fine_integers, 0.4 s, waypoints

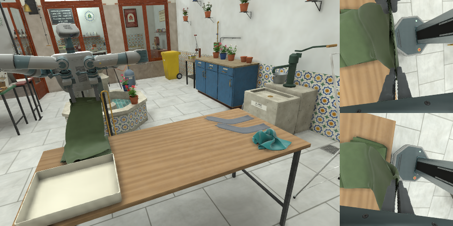R 423 -27 338, -20 1 -98, -98 0 20, 6. L 430 126 324, -21 0 -98, -98 1 21, 6. Base. Camera 1851 146 728, -87 31 -39, 36 93 -7
42305,-2712,33753,21103,-21199,-2241,617,42972,12554,32398,21028,-21172,-2129,615,0,0,0

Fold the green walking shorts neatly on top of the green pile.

42205,-1740,32536,21068,-21158,-2212,688,42357,13760,32267,21056,-21188,-2236,634,-17,-1,-1
